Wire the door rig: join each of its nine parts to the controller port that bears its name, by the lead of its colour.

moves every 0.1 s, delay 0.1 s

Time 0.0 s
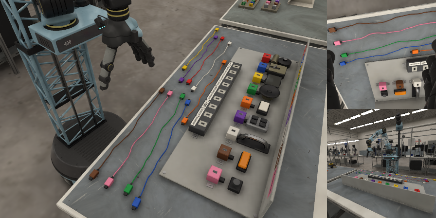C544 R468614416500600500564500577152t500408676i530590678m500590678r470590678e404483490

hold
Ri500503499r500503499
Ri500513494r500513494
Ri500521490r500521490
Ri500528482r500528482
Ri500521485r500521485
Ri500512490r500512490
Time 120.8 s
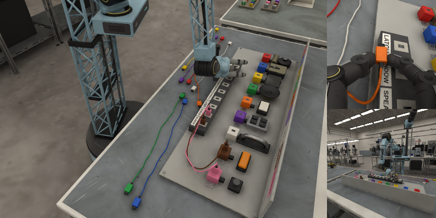C544 R578679515550546573586479454014t500480676i530595676m500517677r470595676e517535492

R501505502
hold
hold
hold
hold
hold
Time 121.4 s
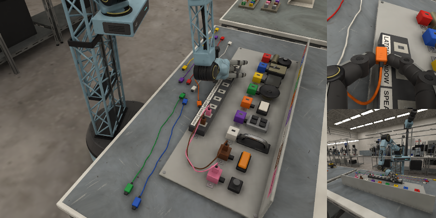C544 R578679515550543575586479454014t500480676i530595676m500517677r470595676e516539489

R499494502t500516494i500502499m500477491r500502499
R498482501t500527487i500504498m500461479r500505498
R501463494t500532483i500503499m500454471r500503499e491472514
R504453484499499502500t500532483i500501500m500453471r500501500
R508457474489500506500t500534482i500498501m500451468r500498501
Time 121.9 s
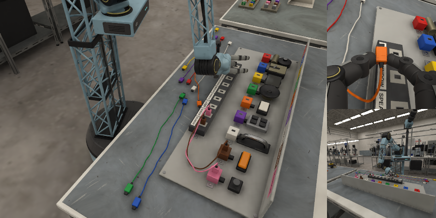C544 R577672514550544575586480454013t500480675i530597675m500517677r470598675e514533492

R510468468478501509500t500536479m500448463r500497501
R511475467471501510500
R510480467469501512500i500499501m500448464
R510482467469502514500e495466554
R511483468469503515500e493472545
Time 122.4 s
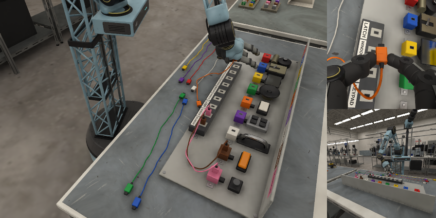C544 R582655496540577549590478462012t500481675i530596676m500517677r470595676e509511513

R511486470471504514500e496480537
R510489470473504514500e503488533
R510492471475505515500e513496534
R511493472475505515500e521503537
R511495472475506516500e529510538
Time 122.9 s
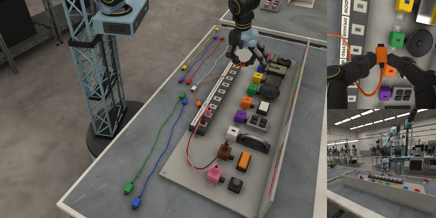C544 R587649480520598506592484464012t500481675i530595676m500517677r470595676e509502531

R512498471475506517500e536519538
R512502470475507518500e542528534
R513512467476507518500e547539524
R512523465478506516500e548548512
R510537471485504511500e541548501
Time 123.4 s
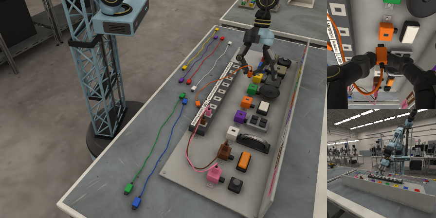C544 R591650466493595469591494459012t500481675i530595676m500517677r470595676e527513546

R505546481
R501540491498500502500
R499529497
R500515500
hold
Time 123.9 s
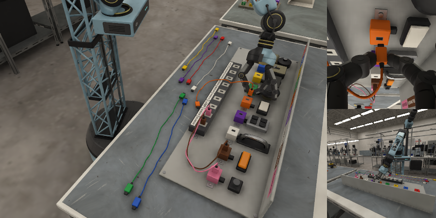C544 R594668456482589458590498456012t500481675i530595676m500517677r470595676e540530544

hold
R500500500
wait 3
R499501500498500500500
R499503501495501500500t500535481i500499500m500447463
R499504502494502500500
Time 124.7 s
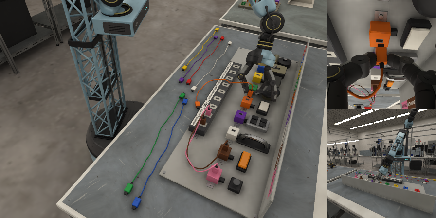C544 R594669456482589458590497456012t500481675i530595676m500517677r470595676e541531544

R499504502494502500500
R498503501495501500500
R498502500496501500500
hold
hold
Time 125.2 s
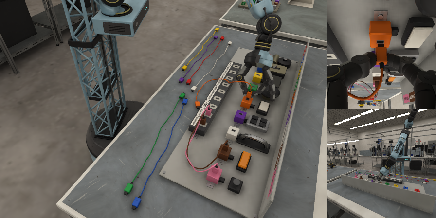C544 R593671457481585450588493454012t500481675i530594677m500517677r470595676e545535552

hold
hold
hold
R499502500501500500500
R499504501501501500500
R499504500
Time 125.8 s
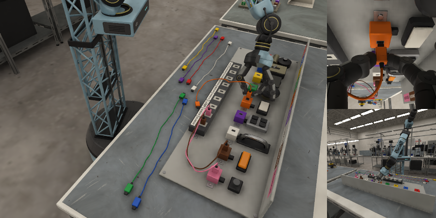C544 R593671457481584450588493454012t500481675i530594677m500517677r470595676e545535552

R500504501
R500504500
R500504500
R500504500
R499503500
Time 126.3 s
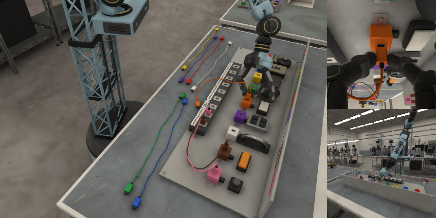C544 R593673457480585450588493453012t500481675i530594677m500517677r470595676e546536551

hold
hold
hold
R499504500
R499506500
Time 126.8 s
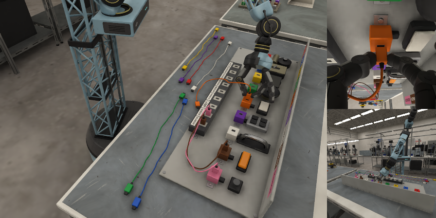C544 R593673457480585450588493453012t500481675i530594677m500517677r470595676e546537551

R499508500
R499509500
R499507500
R499507500
hold
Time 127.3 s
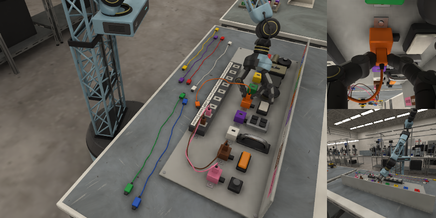C544 R593675457480584450588493453012t500481675i530594677m500517676r470595676e547538551

hold
R499504500t500536480m500448465
R499502501
R499501501
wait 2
Rt500519492m500470486
Rt500501500m500499500
Rt500499500m500500501
Rm500500499
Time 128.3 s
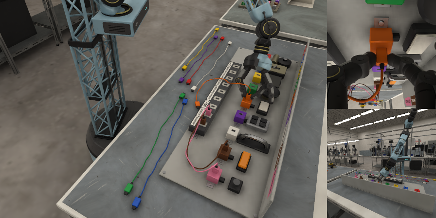C544 R593675457480585450588493453015t500480675i530594677m500519677r470595676e546538551

R500502500t500499499m500499499
Rm500499499
Rt500495500i500502499m500503500r500502499
Rt500491500i500515492m500507500r500514493
Rt500490501i500520489m500509500r500520489
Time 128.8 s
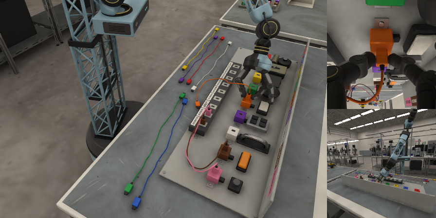C544 R593675457480585450588493453021t500477675i530595676m500521677r470596675e546538551

Rt500494501i500522486m500506501r500517490
Rt500498501i500517488m500502501r500516489
Ri500512491r500512491
Ri500507494r500509493
Ri500503497r500504496
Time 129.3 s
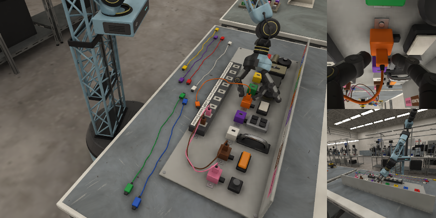C544 R593675457480585450588493453034t500470676i530623659m500528678r470622660e546538551

hold
hold
R502493503i500501499r500504496
R504486506r500505496
R507473512
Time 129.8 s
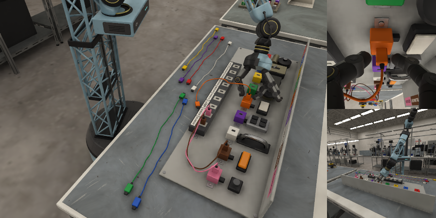C544 R593674458480585450588493453034t500470676i530624657m500527678r470621661e546537552

R508464517
R509457521r500501499
R508456522
R507459519
R505466516
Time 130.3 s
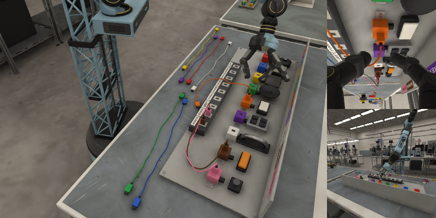C544 R597654467481585450588493453034t500470676i530624657m500527678r470625657e540526558

R503476511
R502485508
R501493503
hold
hold
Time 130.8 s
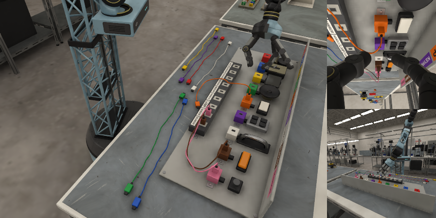C544 R599645471481585450588493453034t500470676i530624657m500527678r470625657e535520562

hold
Rt500497500i500494505m500497500r500494505
Ri500481514r500484512
Ri500479515r500479515
Ri500478514r500480513
Ri500477512r500477512
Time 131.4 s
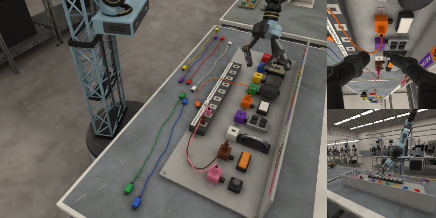C544 R598645471480585450588493453033t500468676i530611667m500525678r470612667e535520561

Ri500476510r500477511
Ri500476509r500476509
Ri500476507r500476508
Ri500480504r500475506
Ri500485502r500475504
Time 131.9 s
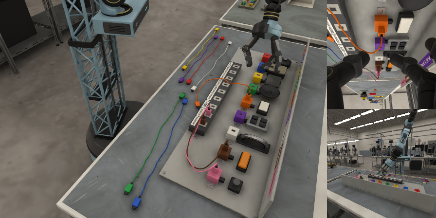C544 R598645471480585450588493453034t500468676i530580681m500524678r470582682e535520561

Ri500490500r500475503
Ri500491500r500475501
R498500500i500491499r500475499
R491501500501499500500i500491499r500475498
R481502499502497501500i500492498r500475496
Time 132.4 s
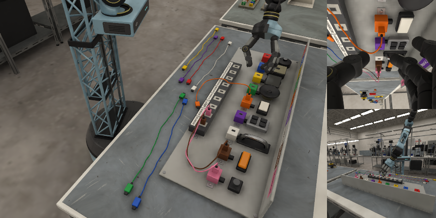C544 R598645471480585450588493453033t500468676i530558684m500524678r470541687e535520562

R467502496505490505500i500493498r500476494
R459502494507482509500i500493498r500476493
R458501493510477512500i500493498r500477491
R462501493511475513500i500493497r500478490
R466501492511474513500i500493497r500481490
